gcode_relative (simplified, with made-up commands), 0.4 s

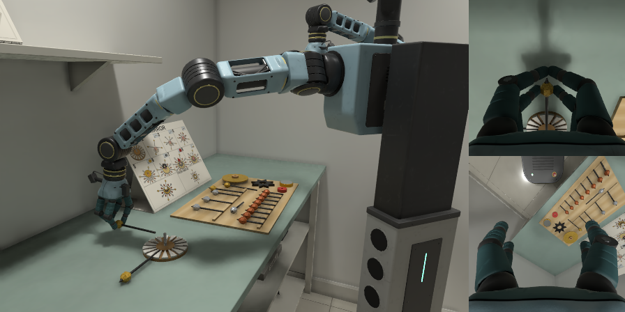R 322 39 443, 0 0 -100, 0 100 0, 112, tips 19 -66 131, 19 66 131, -19 66 131, -19 -66 131. L 251 739 52, 8 8 -99, 71 -71 0, 0, tips 19 8 127, 19 -4 126, -19 -16 131, -19 16 131. Base. Camera -693 732 464, 91 -35 -24, -36 -93 1

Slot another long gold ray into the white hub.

T1 G91 G1 X0.4 Y0.2 Z-0.1
T2 G91 G1 X0.8 Y-0.4 Z-22.5 A-0.7 B0.6 C-0.5 S8.0
T2 M100 (thumb) 0.0 5.8 2.4
T2 M100 (index) 0.0 -8.3 4.1
T2 M100 (middle) 0.0 -9.1 4.1
T2 M100 (ring) 0.0 8.8 4.1
